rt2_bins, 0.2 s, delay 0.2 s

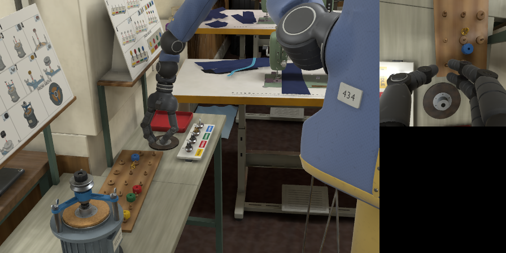R 134 -846 79, 27 5 -96, 59 -80 12, 17, tips 0 -20 177, 15 19 178, -15 19 178. Base. Camera 1063 538 936, -55 -71 -44, -78 63 -4

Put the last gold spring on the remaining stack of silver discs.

0 155 131 124 132 113 124 226 128 128 128 128 128 128 128 128 128 128 128 128
